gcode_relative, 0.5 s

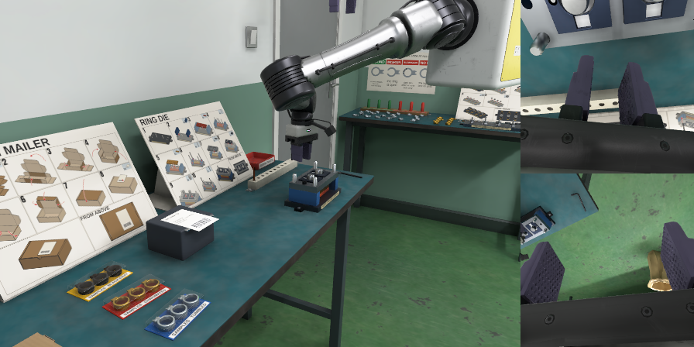R 598 -170 1393, 0 0 -100, 0 -100 0, 94. L 399 273 930, 0 0 -100, 3 100 0, 27. Base. Camera -418 1217 1271, 69 -65 -31, -68 -73 0

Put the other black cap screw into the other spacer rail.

T2 G91 G1 X83.5 Y-76.9 Z-5.0 A0.3 B0.0 C40.1 S27.1
